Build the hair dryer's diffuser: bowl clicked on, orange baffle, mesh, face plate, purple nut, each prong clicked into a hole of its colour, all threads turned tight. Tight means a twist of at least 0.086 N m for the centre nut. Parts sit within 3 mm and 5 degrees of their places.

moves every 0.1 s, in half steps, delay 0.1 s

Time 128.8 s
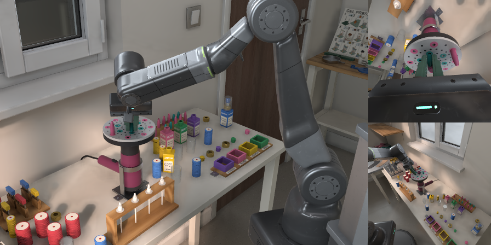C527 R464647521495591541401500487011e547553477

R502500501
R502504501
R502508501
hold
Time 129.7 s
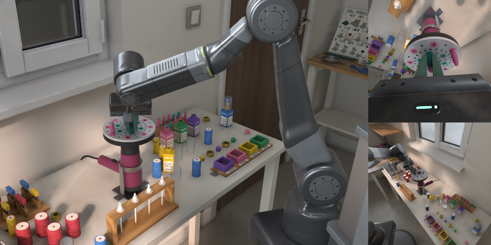C527 R464647521495591540401500487011e547553477

R501504498
R503504497
R505504498
R506504501
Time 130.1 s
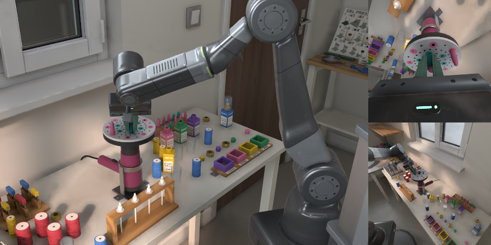C527 R464647521495591541401500487011e547553477

R505500504
hold
R502498505
R500498504
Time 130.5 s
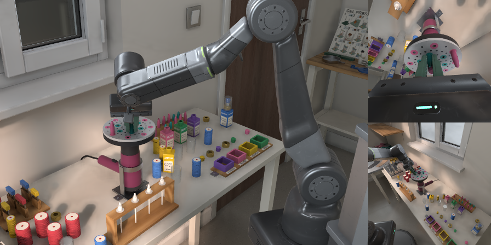C527 R464648521495592540401500487011e547553477

R501500503
R501502503
R502504501
hold
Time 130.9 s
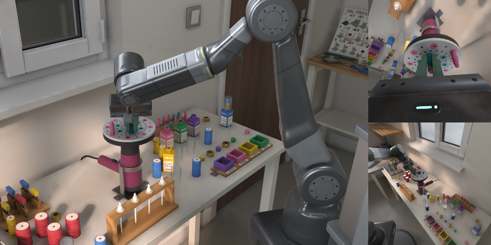C527 R464648521495592540401500487011e547553477

hold
R501514507
R500528511
R499530513
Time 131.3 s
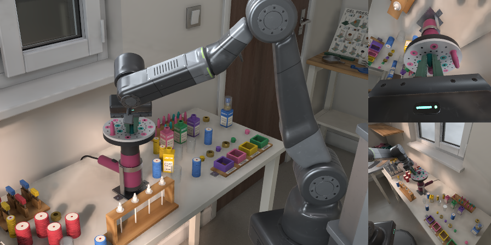C527 R464649521494591540401500487011e546553477

R500526511
R501514507
R503500503
R503498503
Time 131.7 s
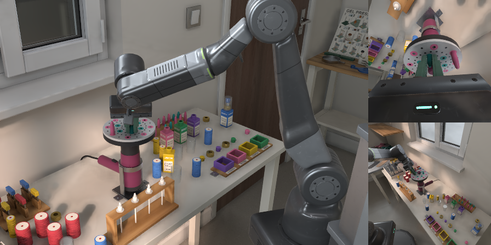C527 R464649521495591540401500487011e546553477

R503498503
hold
hold
R502498501
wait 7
R502498501500500500510
R502498501500500500509
hold
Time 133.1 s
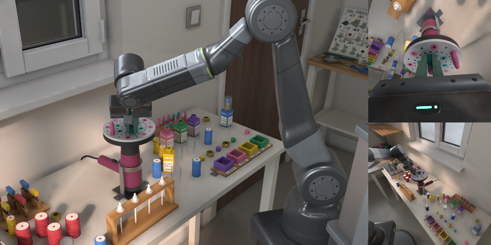C527 R464649521495591540401500487011e546553477

hold
hold
R503500499
R503496499
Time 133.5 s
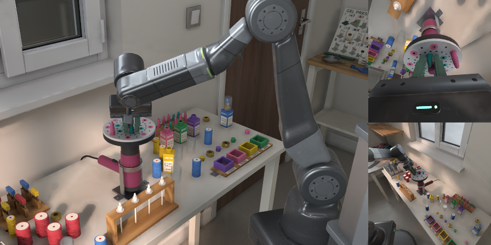C527 R464649521495591540401500487020e546553477

R502480501
R502464510
R501460533
R503466558
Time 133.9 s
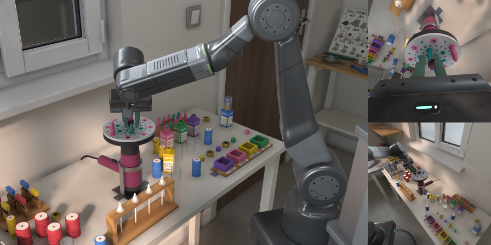C527 R464644522495591540401500487020e548552477

R508482582497498501500
R513498597496498500500
R517514603496498498500
R519526604496498498500
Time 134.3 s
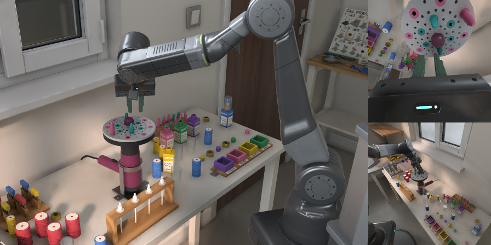C527 R466641541495592538401500486020e548553483

R519536602498498499500
R518542601497496501500
R516546598496496500500
R517550597
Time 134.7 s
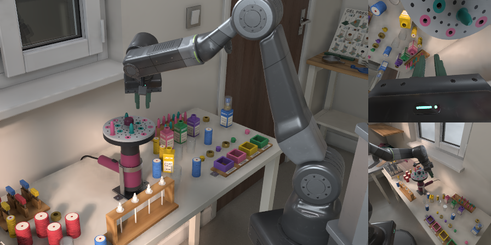C527 R469650563494593535401500483020e543557493

R516552594498498499500
R516552594498498499500
R516552594497498501500
R514554593497498501500
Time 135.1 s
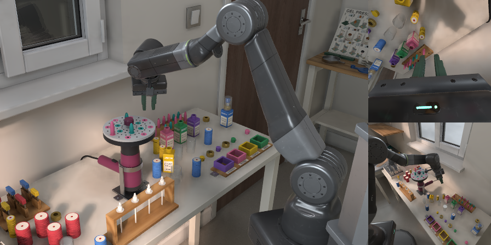C527 R472661584494594533402500482020e536564506

R515556591
R515558591500498500500
R515556591
R516558590500500500500
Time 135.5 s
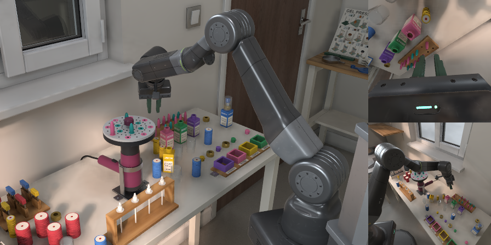C527 R475674605494595531402500480020e531574521

R514560589500500500500
R513564586
R511566576
R508566562
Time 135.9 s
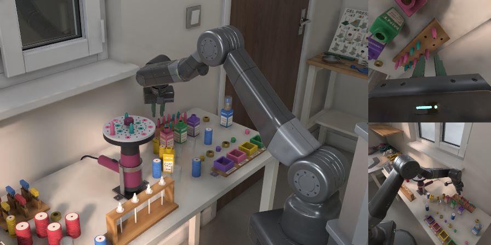C527 R478688624494595530402500480020e527589536

R505560535
R502552510
R503536499
R503522497500500500500
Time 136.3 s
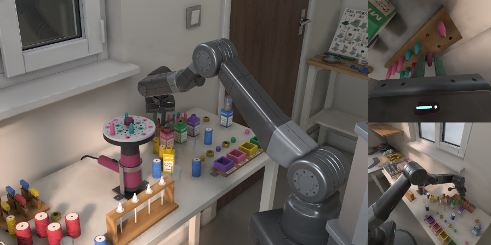C527 R478701631494595531402500480020e524600543

R503508499
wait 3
R501498498
hold
hold
R503496499500500500480
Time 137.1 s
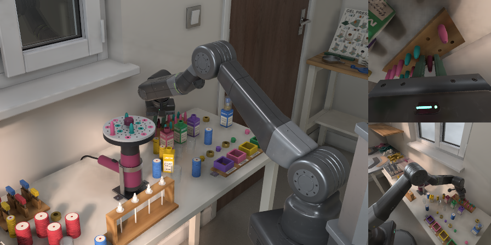C527 R478703631494595531402500480020e524602544

hold
hold
hold
hold
hold
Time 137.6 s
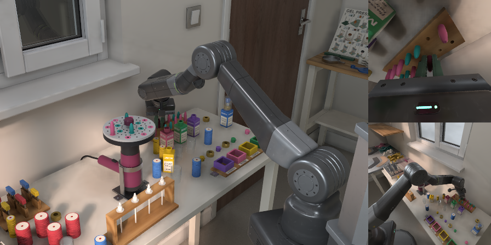C527 R478703631494595531402501480011e524602544

hold
R501486498
R502466496
R501446483
R501434463
R496426444
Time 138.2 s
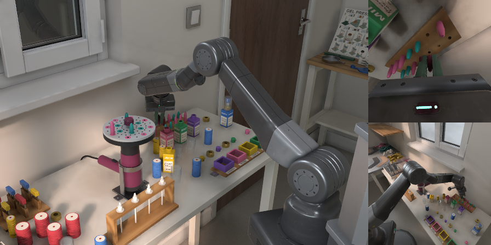C527 R478697629494595531402500480011e525598542

R493422430
R493424421
R495426415
R494430413
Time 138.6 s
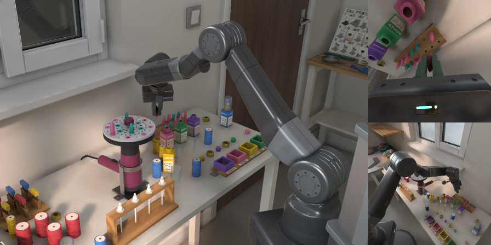C527 R477681615494595531402500480011e528583530

R491432409
R490436407
R490440407
R489442404
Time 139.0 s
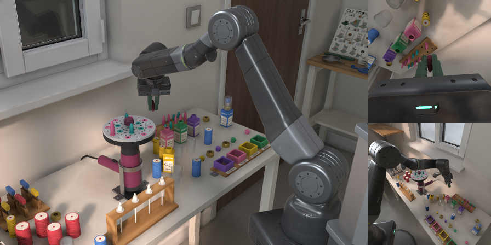C527 R474666596494595531402500480011e533570516

R488444401
R488446401
R488450401
R489452399
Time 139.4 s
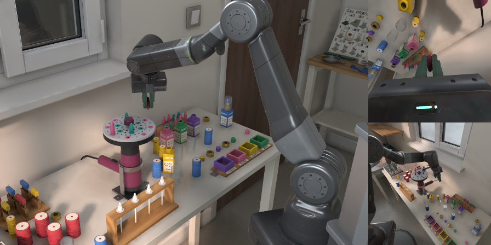C527 R471654575494595531402500480011e539561502

R489452399
R487452399
R487456399
R486460396
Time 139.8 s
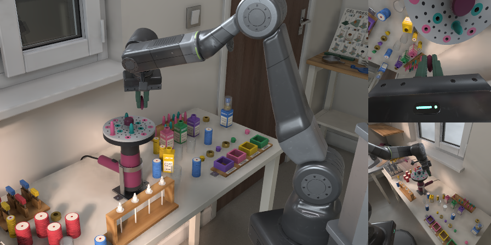C527 R468644553494595531402501480011e545555490

R486466396
R486478396
R485490398
R487508409
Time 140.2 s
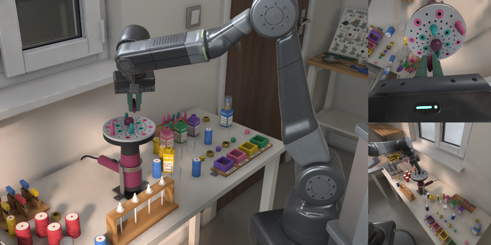C527 R465637530494595531402501480011e550552481

R491526424
R495540450
R500544480
R501538498
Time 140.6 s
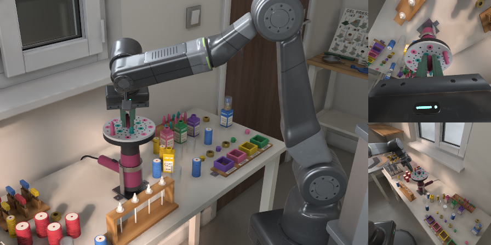C527 R462642513494595531402501480011e549552476

R504526502
R504514502
hold
hold
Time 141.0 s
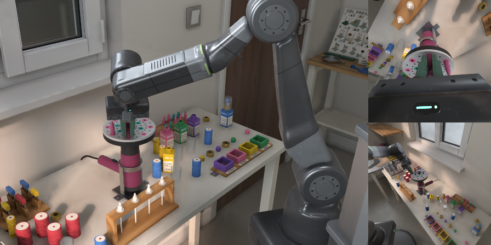C527 R462648513494595531402500480011e547553476

hold
R501514509
R501528518
R501530518500500500500
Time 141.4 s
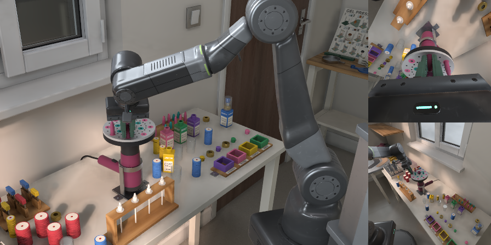C527 R462649513494595530402500480011e546553476

R501528513
R501512507
R502500501
R503496499
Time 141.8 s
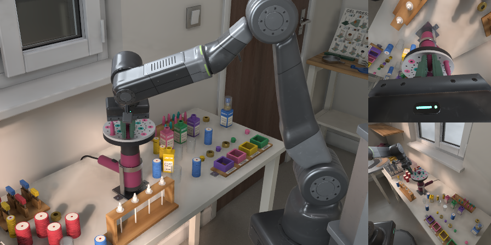C527 R462649513494595530402500480011e546553476

hold
hold
R504496502500500500510
hold
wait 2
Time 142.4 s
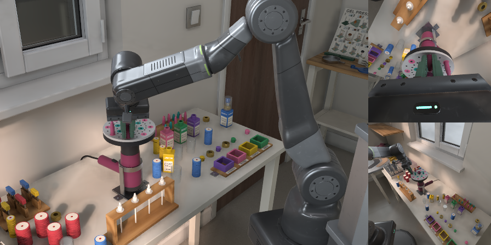C527 R462649513494595530402500480011e547553476

hold
hold
R500488500
R500468500
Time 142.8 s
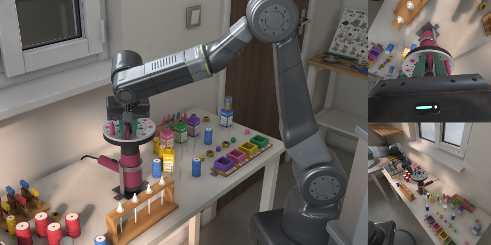C527 R463648513494595530402500480021e547553476

R499456517
R493458547
R493468577
R502482597502500501500
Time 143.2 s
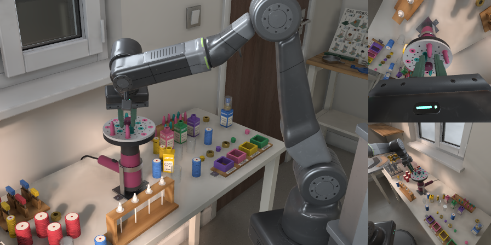C527 R462641518494595530402500480021e548552478

R512498605
R517510607
R521522607
R522530605502500501500
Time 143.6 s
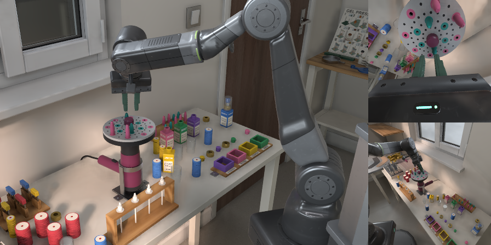C527 R463640540494595531402500480021e546554485

R524538602
R525544600504500502500
R524548597
R524550595
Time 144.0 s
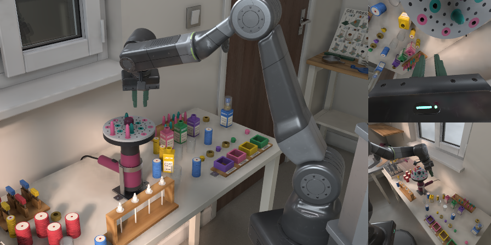C527 R467648562493595532402500480021e542558495

R524550595503500499500
R524550595
R523552593504500502500
R523552593
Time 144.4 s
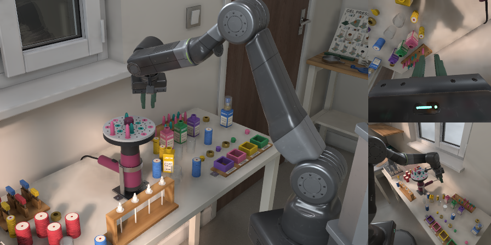C527 R472659584494594533402500480021e536564508

R524552591
R523554593
R523554593502500501500
R523554593
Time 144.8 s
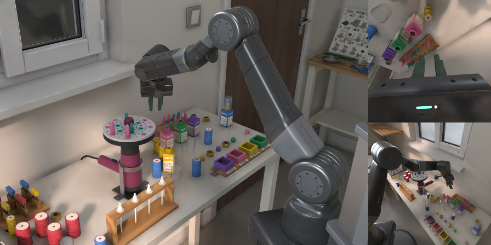C527 R477672604493594533402500480021e532573521

R522556590504500502500
R521560587
R519562582
R516562574
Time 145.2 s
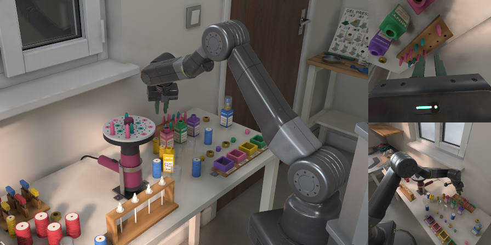C527 R481685625493594535402500480021e530586536

R510560552
R505556524
R503544503
R502530496
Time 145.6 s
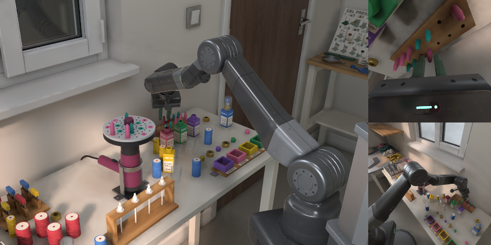C527 R483698636493594535402500480021e527599545

R502516496
hold
hold
hold
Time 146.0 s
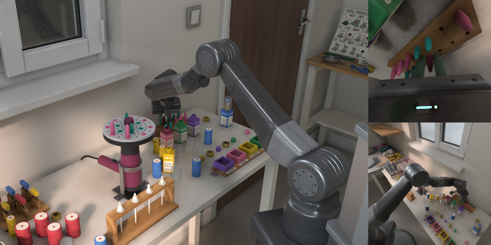C527 R483703636493593535402500480021e527601546

R503498499500500500479
hold
hold
hold
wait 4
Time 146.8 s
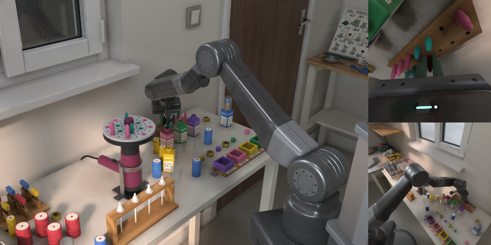C527 R483703636493593535402500480011e527601546

R500484500
R501460498
R500438480
R494426447
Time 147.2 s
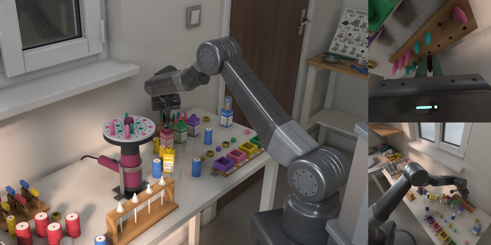C527 R483698636493593535402500480011e527599545

R489422424
R487424414
R488430412
R489434410
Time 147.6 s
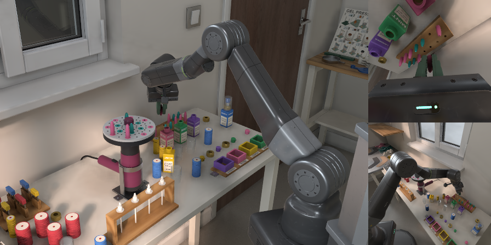C527 R480682620492593535402500480011e530584534

R493438405
R496442403
R498448399
R500452398
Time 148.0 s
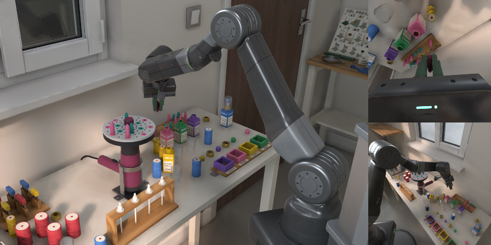C527 R479669599492593535402500480011e534570519

R501452396
R501452396
R501454396
R500454398
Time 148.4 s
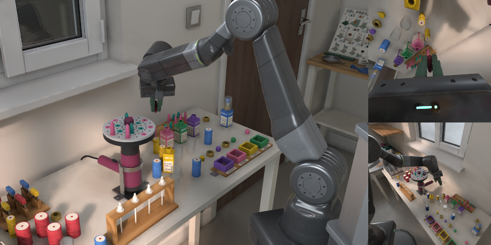C527 R478659576493593535402500480011e541560504

R501454396
R501456396
R499460395
R495462395
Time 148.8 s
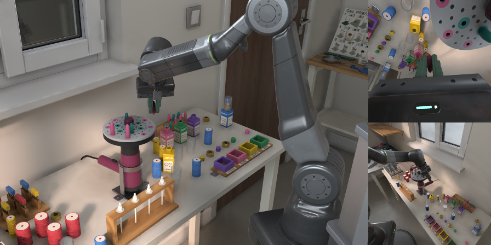C527 R478649554493593535402500480011e550553490

R492470392
R488478390
R485488393
R484498402
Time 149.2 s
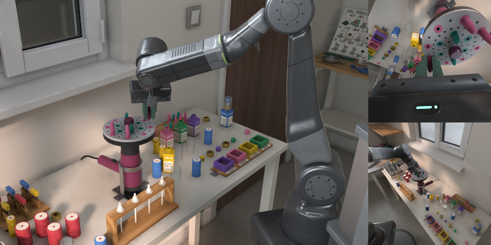C527 R476643530493593535402500480011e557549481

R490508428
R496516468
R500520496
R501520503500500500500
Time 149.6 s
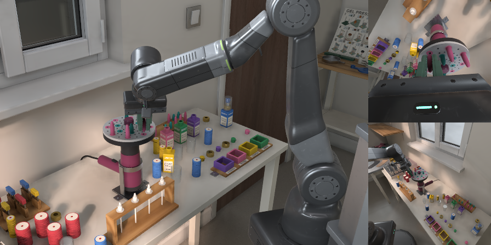C527 R473646518493593535402500480011e557549476

R502514501
hold
hold
hold
